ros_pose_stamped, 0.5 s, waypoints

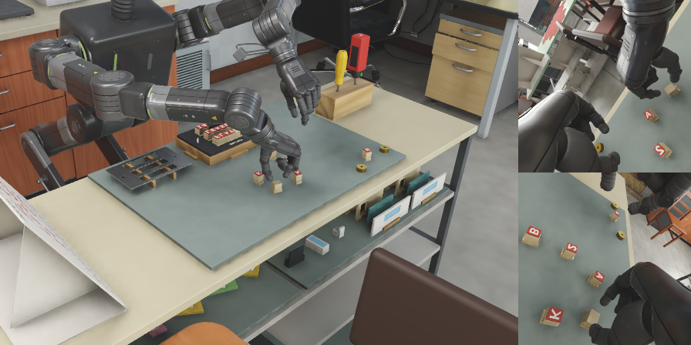R 701 1 58, 0 0 -100, 31 95 0, 14, tips 15 26 124, 15 68 125, 6 43 74, -10 40 66, -21 39 60. L 659 110 159, 5 22 -97, -96 26 1, 15, tips 15 -26 124, 15 -68 125, 6 -43 74, -10 -41 66, -22 -39 59. Base. Camera 1498 -897 793, -59 62 -52, 70 71 4
right_pose: {position: {x: 0.7012, y: 0.0015, z: 0.0577}, orientation: {x: -0.157, y: -0.988, z: -0.001, w: 0.001}}
right_gripper: {position: 0.0144}
right_thumb: {thumb_x: 0.0149, thumb_y: 0.0262, thumb_z: 0.1239}
right_index: {index_x: 0.0154, index_y: 0.0680, index_z: 0.1253}
right_middle: {middle_x: 0.0063, middle_y: 0.0433, middle_z: 0.0737}
right_ring: {ring_x: -0.0098, ring_y: 0.0404, ring_z: 0.0660}
right_little: {little_x: -0.0211, little_y: 0.0390, little_z: 0.0597}
left_pose: {position: {x: 0.6593, y: 0.1103, z: 0.1590}, orientation: {x: -0.603, y: 0.790, z: 0.072, w: 0.089}}
left_gripper: {position: 0.0149}
left_thumb: {thumb_x: 0.0147, thumb_y: -0.0257, thumb_z: 0.1238}
left_index: {index_x: 0.0150, index_y: -0.0680, index_z: 0.1254}
left_middle: {middle_x: 0.0063, middle_y: -0.0433, middle_z: 0.0737}
left_ring: {ring_x: -0.0099, ring_y: -0.0407, ring_z: 0.0660}
left_little: {little_x: -0.0217, little_y: -0.0393, little_z: 0.0591}
base: {forward: 0.0000, left: 0.0000, turn_left: 0.000}

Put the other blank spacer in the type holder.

right_pose: {position: {x: 0.7011, y: 0.0014, z: 0.0578}, orientation: {x: -0.157, y: -0.988, z: -0.002, w: 0.002}}
right_thumb: {thumb_x: 0.0150, thumb_y: 0.0265, thumb_z: 0.1240}
right_index: {index_x: 0.0145, index_y: 0.0670, index_z: 0.1252}
right_middle: {middle_x: 0.0062, middle_y: 0.0435, middle_z: 0.0739}
right_ring: {ring_x: -0.0099, ring_y: 0.0404, ring_z: 0.0659}
right_little: {little_x: -0.0209, little_y: 0.0389, little_z: 0.0597}
left_pose: {position: {x: 0.6850, y: 0.1175, z: 0.1650}, orientation: {x: -0.593, y: 0.798, z: 0.062, w: 0.085}}
left_gripper: {position: 0.0148}
left_thumb: {thumb_x: 0.0149, thumb_y: -0.0259, thumb_z: 0.1239}
left_index: {index_x: 0.0145, index_y: -0.0670, index_z: 0.1251}
left_middle: {middle_x: 0.0062, middle_y: -0.0434, middle_z: 0.0740}
left_ring: {ring_x: -0.0099, ring_y: -0.0408, ring_z: 0.0655}
left_little: {little_x: -0.0214, little_y: -0.0394, little_z: 0.0583}
base: {forward: 0.0001, left: 0.0000, turn_left: 0.000}
